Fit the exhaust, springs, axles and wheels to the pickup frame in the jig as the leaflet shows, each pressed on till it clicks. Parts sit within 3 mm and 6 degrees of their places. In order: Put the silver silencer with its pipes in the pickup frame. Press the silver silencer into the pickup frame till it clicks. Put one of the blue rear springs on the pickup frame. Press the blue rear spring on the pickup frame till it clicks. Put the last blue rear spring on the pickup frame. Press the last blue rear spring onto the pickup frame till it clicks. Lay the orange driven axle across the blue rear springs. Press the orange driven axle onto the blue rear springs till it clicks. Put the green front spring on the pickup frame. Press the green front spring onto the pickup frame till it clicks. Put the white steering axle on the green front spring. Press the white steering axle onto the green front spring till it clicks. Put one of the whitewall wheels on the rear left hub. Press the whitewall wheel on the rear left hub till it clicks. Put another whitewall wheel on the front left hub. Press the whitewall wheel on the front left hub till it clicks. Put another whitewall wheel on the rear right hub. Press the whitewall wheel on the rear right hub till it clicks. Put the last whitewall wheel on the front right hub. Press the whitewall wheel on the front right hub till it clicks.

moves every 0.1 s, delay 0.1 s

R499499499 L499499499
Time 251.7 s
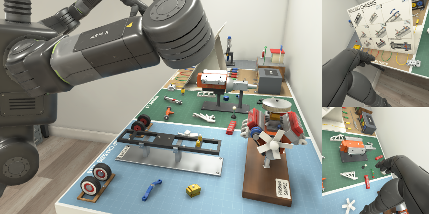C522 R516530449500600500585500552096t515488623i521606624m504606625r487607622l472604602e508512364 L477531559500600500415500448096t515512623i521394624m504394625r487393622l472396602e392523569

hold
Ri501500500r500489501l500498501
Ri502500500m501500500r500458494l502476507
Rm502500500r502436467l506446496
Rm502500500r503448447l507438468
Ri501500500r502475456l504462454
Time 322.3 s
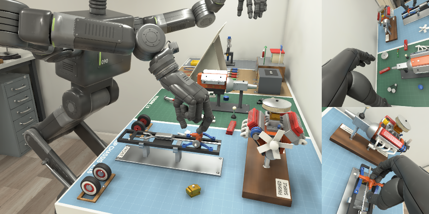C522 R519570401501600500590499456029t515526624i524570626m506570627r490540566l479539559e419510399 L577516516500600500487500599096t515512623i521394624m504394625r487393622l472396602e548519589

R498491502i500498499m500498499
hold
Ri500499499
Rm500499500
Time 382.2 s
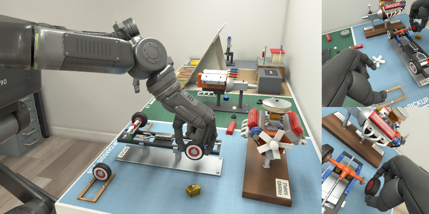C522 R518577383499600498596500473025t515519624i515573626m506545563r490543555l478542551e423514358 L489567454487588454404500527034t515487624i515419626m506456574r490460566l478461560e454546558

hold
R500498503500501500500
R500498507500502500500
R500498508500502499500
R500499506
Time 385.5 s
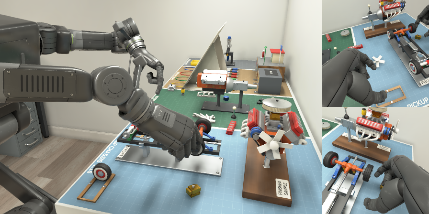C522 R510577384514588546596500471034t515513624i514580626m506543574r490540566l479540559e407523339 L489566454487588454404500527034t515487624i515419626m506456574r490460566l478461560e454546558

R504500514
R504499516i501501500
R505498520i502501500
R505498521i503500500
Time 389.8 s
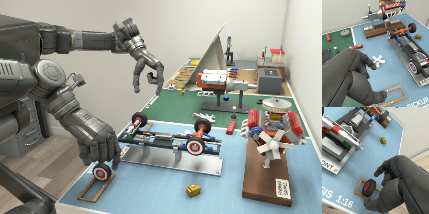C522 R465590385500600499596500472035t515512624i516581626m506543574r490540566l479539560e394517332 L489567454487588454404500527034t515487624i515419626m506456574r490460566l478461560e454546558

R499509500t500503500i499498500
R499504500t500505500i499495500
R499501500
Rt500504500i500494500
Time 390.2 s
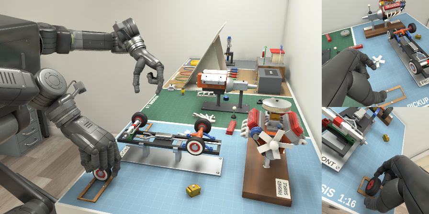C522 R465592385500600499596500472030t515516624i515578626m506543574r490540566l479539560e395519332 L489567454487588454404500527034t515487624i515419626m506456574r490460566l478461560e454546558

Rt500504500i500493500
Rt500504500i500492499
Rt500504500i500498499
Rt500502500i501494499
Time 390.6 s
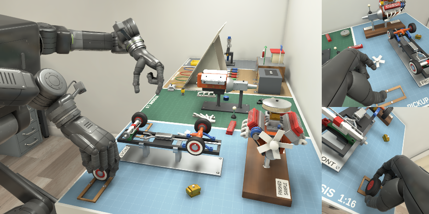C522 R465592385500600499596500472025t515518625i515574626m506543574r490540566l479539560e395519332 L489567454487588454404500527034t515487624i515419626m506456574r490460566l478461560e454546558

R499496500t500507499i501490499m500500499r500500498l500501498
R499491500t501511498i502486498m500500497r500500497l501500497
R499483500t501512497l501500497
R501477502t501514497i501486497m500500497r500500497l501501497e497487501
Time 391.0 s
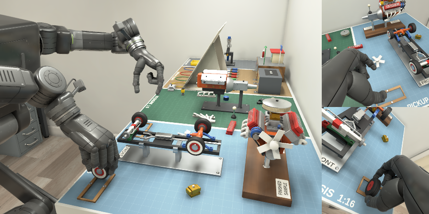C522 R465589385500600499596500472024t515519624i515572626m506543571r490540564l479539557e394517332 L489567454487588454404500527034t515487624i515419626m506456574r490460566l478461560e454546558

R507474507m500500497r500500497l501500497e505483507
R513474512t501513498m500500497l500500498
R520478518499500501500m500500497r500500497l500500498
R523484521
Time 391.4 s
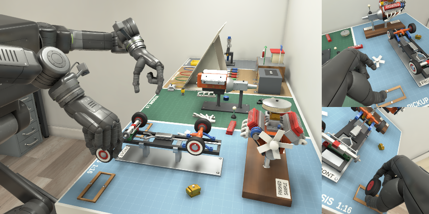C522 R470579389500600499596500472024t515519624i514572626m506543568r491540560l479539554e398511336 L489567454487588454404500527034t515487624i515419626m506456574r490460566l478461560e454546558

R520490518499500500500m500500497r500501497l500501498
R514494513
R506497507
Rm500501498r499501498l500501499
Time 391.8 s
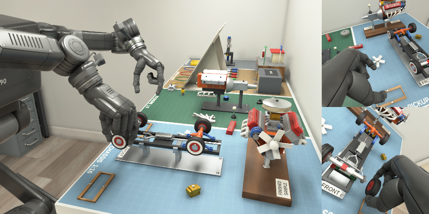C522 R476577395499600498596500472024t515519624i514572626m506543565r491541558l479540552e406509342 L489567454487588454404500527034t515487624i515419626m506456574r490460566l478461560e454546558

hold
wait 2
Rt500513498m500501499r500502499l500501499
R500499501
R502499503500498500500
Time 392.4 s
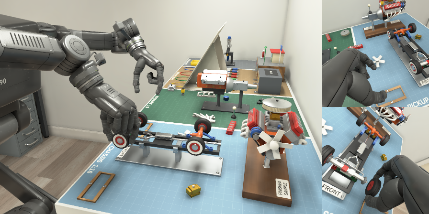C522 R476577395499600498596500472025t515519624i514572626m506545563r490543556l478542551e406509342 L489567454487588454404500527034t515487624i515419626m506456574r490460566l478461560e454546558

R503500505
R502500505
R501499505
R501498505
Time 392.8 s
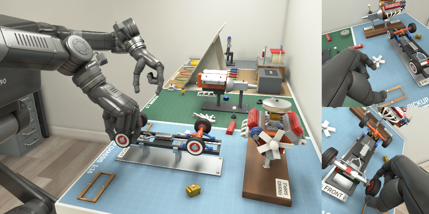C522 R477577397499600498597500474025t515519624i514572626m506545563r490543556l478542551e407509343 L489567454487588454404500527034t515487624i515419626m506456574r490460566l478461560e454546558

R501498504
R500499504
R500499503
hold
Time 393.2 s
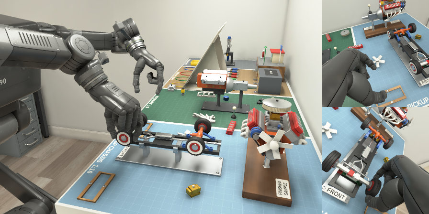C522 R478577399499600498596500474025t514519624i514572626m506545563r490543556l478542551e408509344 L489567454487588454404500527034t515487624i515419626m506456574r490460566l478461560e454546558

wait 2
Rt500506499i501493499
Rt501500500i500499500
Rt500499500i500501500
Rt500499500i500502500
Rt500498500i500502500
Rt500498500i500503500
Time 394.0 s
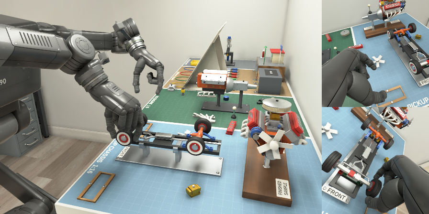C522 R478577399499600498596500474028t514516624i514573626m506545563r490543556l478542551e409509344 L489567454487588454404500527034t515487624i515419626m506456574r490460566l478461560e454546558

Rt501495500i501506500m500499504r500498504l500498503
Rt501497500m500498507l500499503
Rt501500500m500498508r500498507l500499503
Rm500499507r500500504l501498504
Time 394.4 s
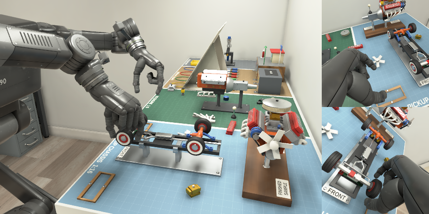C522 R478577399499600498597500474034t514513624i515579626m506544568r490541559l478541553e409509344 L489567454487588454404500527034t515487624i515419626m506456574r490460566l478461560e454546558

R498499498t501500500i500501499m500500505r500500503
R497499495r500500502l501499503
R494499489504500499500i500501500r500500502
R490499481512501497500r500500502l500500502
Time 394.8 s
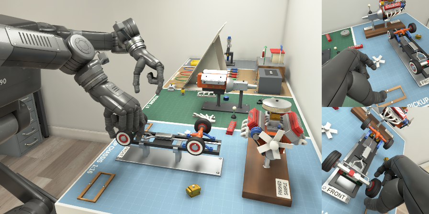C522 R478577398499600499597500474034t515513624i515580625m506543574r490541563l479539557e406509342 L489567454487588454404500527034t515487624i515419626m506456574r490460566l478461560e454546558

R486499480520501494500r500500502
R482500488525501493500l500500502e453523467
R480500497526500492500r500499501e454522473
R481500504524500493500e461523480
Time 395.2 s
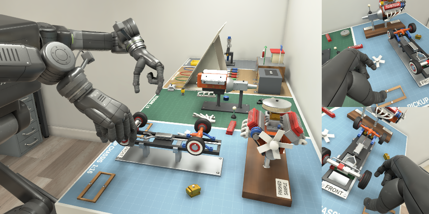C522 R472577393507596527596501473034t515513624i515581626m506543574r490541566l478539559e388518329 L489567454487588454404500527034t515487624i515419626m506456574r490460566l478461560e454546558

R486500507517500495500e473518487
R495500509509500497500e492508496
R501499512e507502502
R504500515e514499505 Le501499500
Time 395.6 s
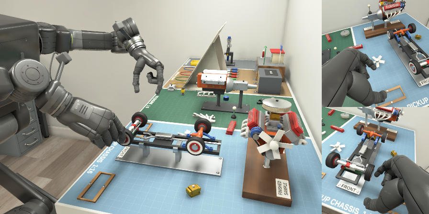C522 R468577397513588546596500473034t515513624i515581626m506543574r490540566l478539560e383523326 L489567454487588454404500527034t515487624i515419626m506456574r490460566l478461560e454546558

R504499517
R503499520
R503499521i503499500
hold
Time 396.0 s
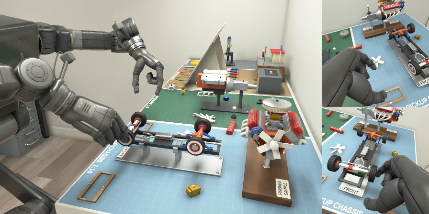C522 R469577398515588545595500469035t515513624i513582625m506543574r490540566l478539560e386522327 L488567453487588454404500528034t515487624i515419626m506456574r490460566l478461560e455545558

R501499514501495500500i504498501
R498499504
R495499496i505498501
R494500488i505498501
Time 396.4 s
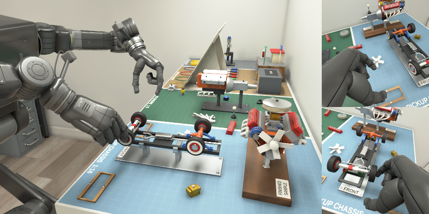C522 R469577398514588545595500470034t515513624i513581625m506543574r490540566l478539560e385523327 L489567454487588454404500527034t515487624i515419626m506456574r490460566l478461560e454545559

R494500487
hold
R498499497i498501500
hold
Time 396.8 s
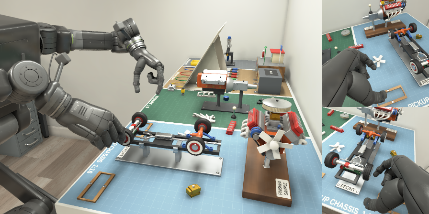C522 R468577394513588546596500473034t515513624i518580626m506543574r490540566l478539560e380523325 L489567454487588454404500527034t515487624i515419626m506456574r490460566l478461560e454545558

hold
hold
R501491489t500497500i500503499
R500482477t500491500i500509499
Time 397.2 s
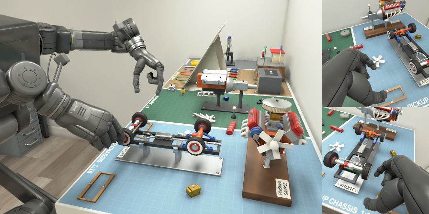C522 R467577394513588546596500473034t515513624i516581626m506543574r490540566l478539560e379523325 L489567454487588454404500527034t515487624i515419626m506456574r490460566l478461560e454545558

R488469470t500486500i500514500
R474462472t500487500i500513500
R466464486
R464472501
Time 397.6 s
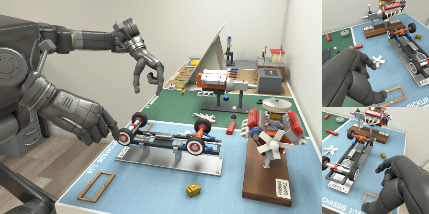C522 R461564382513588546596500473056t515499624i516595625m506543574r490540566l478539560e363523322 L489567454487588454404500527034t515487624i515419626m506456574r490460566l478461560e454545558

R472483513e482498500
R482491517
R492497512
hold
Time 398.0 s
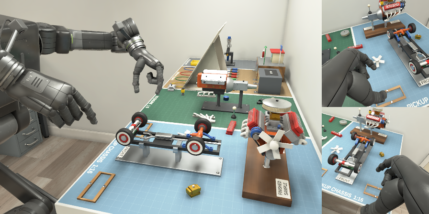C522 R451558386513588546596500473058t515497624i516597625m506543574r490540566l478539560e359522322 L489567454487588454404500527034t515487624i515419626m506456574r490460566l478461560e454545558

R499499501
hold
hold
hold
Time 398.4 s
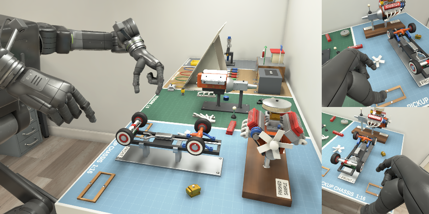C522 R451558387513588546596500473058t515497624i516597625m506543574r490540566l478539560e359522322 L489567454487588454404500527034t515487624i515419626m506456574r490460566l478461560e454545558

hold
hold
hold
hold
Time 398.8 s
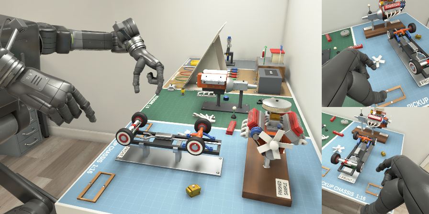C522 R451558387513588546596500473058t515497624i516597625m506543574r490540566l478539560e359522322 L489567454487588454404500527034t515487624i515419626m506456574r490460566l478461560e454545558

done
